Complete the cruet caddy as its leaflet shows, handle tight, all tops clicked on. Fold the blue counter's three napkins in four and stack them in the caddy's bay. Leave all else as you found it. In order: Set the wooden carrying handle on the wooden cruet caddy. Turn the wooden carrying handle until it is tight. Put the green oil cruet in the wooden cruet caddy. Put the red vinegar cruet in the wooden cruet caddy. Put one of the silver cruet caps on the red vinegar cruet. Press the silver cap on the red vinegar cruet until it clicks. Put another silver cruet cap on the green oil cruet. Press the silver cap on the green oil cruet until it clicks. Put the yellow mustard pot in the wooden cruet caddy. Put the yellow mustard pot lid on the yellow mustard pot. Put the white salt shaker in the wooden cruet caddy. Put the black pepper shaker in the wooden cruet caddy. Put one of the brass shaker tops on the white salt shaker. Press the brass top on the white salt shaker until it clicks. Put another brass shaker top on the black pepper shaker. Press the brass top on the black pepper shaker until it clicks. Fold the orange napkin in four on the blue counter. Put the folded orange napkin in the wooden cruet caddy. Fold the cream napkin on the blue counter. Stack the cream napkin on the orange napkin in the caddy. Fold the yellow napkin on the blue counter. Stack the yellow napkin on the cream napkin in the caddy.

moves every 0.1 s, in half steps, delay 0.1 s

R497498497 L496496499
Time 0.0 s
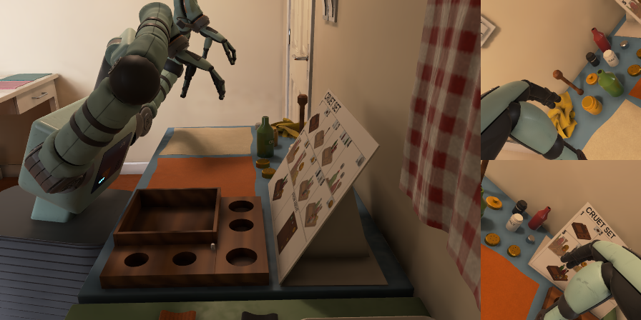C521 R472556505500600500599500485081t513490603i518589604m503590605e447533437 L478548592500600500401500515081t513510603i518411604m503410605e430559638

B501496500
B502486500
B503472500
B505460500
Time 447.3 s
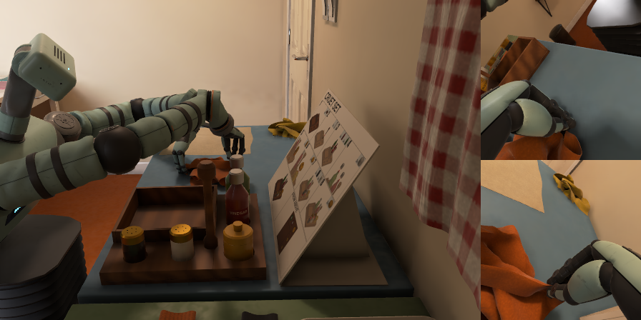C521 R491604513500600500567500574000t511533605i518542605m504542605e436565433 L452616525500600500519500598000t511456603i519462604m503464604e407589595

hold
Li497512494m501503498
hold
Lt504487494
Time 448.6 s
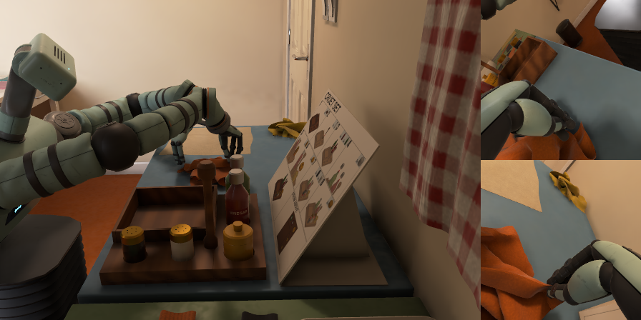C521 R489602512500600500571500570000t511533605i518542605m504542605e435562430 L451609529500600500508500600000t510454602i518462604m504468601e403584598

R489488492500506500500e496484499 L494484511500482500500
R489488492500506500500e497486500 L494486511500482500500
R489486492500508500500 L494486511500482500500t502509503i500497501m499490504
R489486492500508500500 L494486511500482500500i500496500
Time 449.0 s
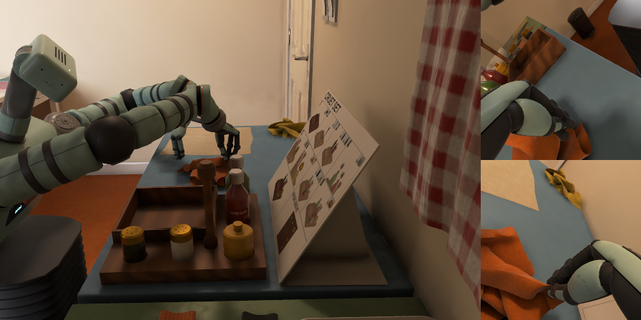C521 R487600510500600500575500566000t511533605i518542605m504542605e434558429 L450606531500600500494500600000t510455602i518461604m504468601e398581600

R489486492500508500500 L494486511500482500500i501497500
R489488492500508500500 L494486511500482500500t501507503
R489490492500506500500 L494486511500482500500t500506502i501500499m498492504
R489488492500506500500 L496486510500482500500i501500500
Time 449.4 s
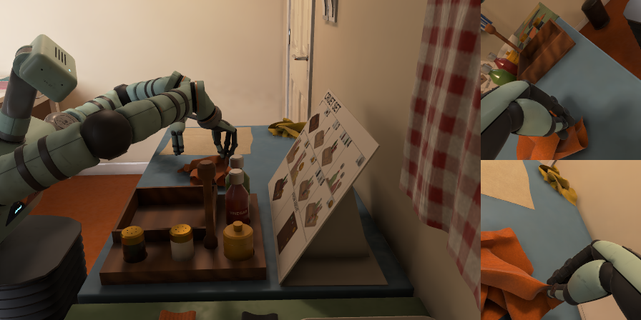C521 R485598509500600500579500562000t511533605i518542605m504542605e433555427 L449604534500600500480500598000t511455602i519459604m504466601e392577602

R489488492500506500500 L496486510500484500500t499509503i501499501m498492505
R490492493500504500500 L494486511500484500500t499507501i500501500m498493504
R493492496500504500500 L494488509500486500500t499507502i500501500
R493492496500504500500 L496490504501490501500t498510502i500498500m498493504
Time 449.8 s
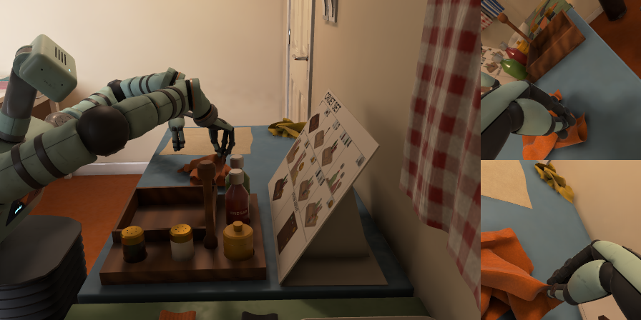C521 R483597508500600500581500559000t511533605i518542605m504542605e433553426 L449602537500600499468501595000t512455602i520459604m504466601e387573604

L497492503501494501500t498507502i501499501
R499496496500502500500 Lm498493504
R497496497 Li501500500m498493504
Lt498507502
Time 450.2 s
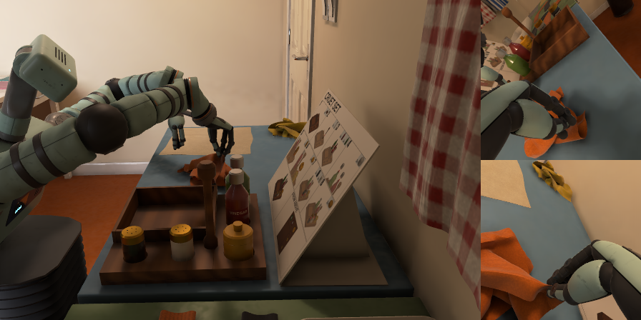C521 R483596508500600500582500558000t511533605i518542605m504542605e432552426 L449601537499600500466500594000t512455602i521459605m504466601e387573604

R497496497 Li500499500
hold
Lt498506501i500500501
hold
Lt497506501
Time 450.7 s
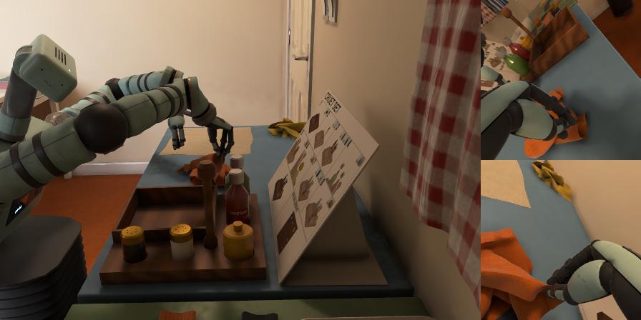C521 R483596508500600500582500558000t511533605i518542605m504542605e432552426 L449601537499600500466500594000t512456601i521459605m504466601e387573604

Lt497507502i501499500
hold
Lt497506502
hold
Lt496506502
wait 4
Li501498501
Lt496506501
Lt495506501
Li501499500
hold
hold
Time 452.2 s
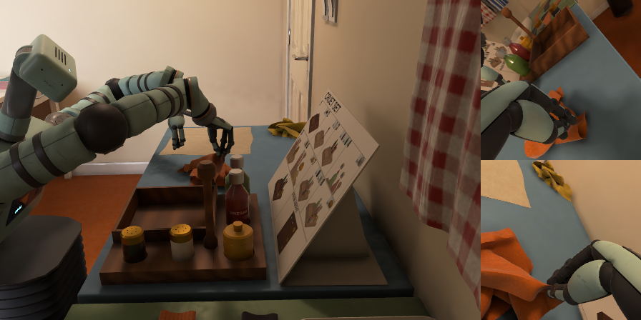C521 R483596508500600500582500558000t511533605i518542605m504542605e432552426 L449601537499600500466500594000t512457600i522459605m504466600e387573604

R496490493500502500500 L499496501501496499500t495509502i502496501m497490505
R493480485500506500500 L499496504501492499500t495518503i502488503m496483506
R490470476500512500500 L497496506499490499500t495526503i503480503m497476506
R488464472500514500500 L497496509500488500500t494527503i501481502m497476506
